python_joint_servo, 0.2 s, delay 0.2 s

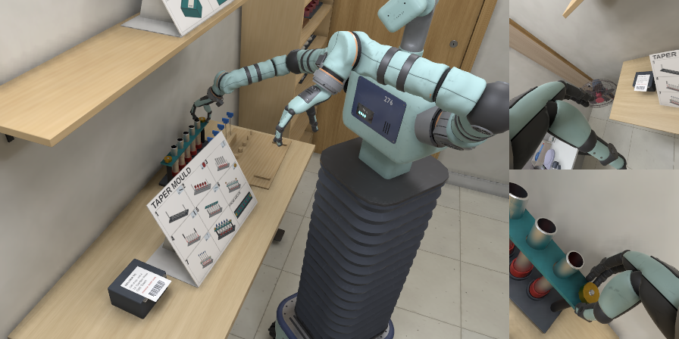R joints -19 66 8 84 60 -54 55, 310 -672 125, 0 1 -100, 72 -69 0, 33, tips 12 16 104, 20 61 105, 6 61 105. L joints 123 64 -86 108 122 -95 100, 440 113 551, 0 0 -100, -100 0 0, 81, tips 13 10 103, 18 -89 104, 3 -90 105. Torso joints 430. Base. Camera 949 743 1067, -43 -67 -61, -86 51 5
right.servo_j([-0.328, 1.160, 0.136, 1.465, 1.044, -0.937, 0.967])
right.gripper.move(0.033)
right.move_thumb(0.012, 0.016, 0.104)
right.move_index(0.020, 0.061, 0.105)
right.move_middle(0.006, 0.061, 0.105)
left.servo_j([2.142, 1.116, -1.494, 1.893, 2.126, -1.666, 1.752])
left.gripper.move(0.081)
left.move_thumb(0.013, 0.010, 0.103)
left.move_index(0.018, -0.089, 0.104)
left.move_middle(0.003, -0.090, 0.105)
torso.move(0.430)
base.move(0.000, 0.000, 0.000)

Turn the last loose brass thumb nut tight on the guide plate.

right.servo_j([-0.324, 1.222, 0.100, 1.301, 1.609, -0.749, 0.029])
right.gripper.move(0.032)
right.move_middle(0.005, 0.061, 0.106)
left.servo_j([2.142, 1.113, -1.494, 1.890, 2.126, -1.667, 1.752])
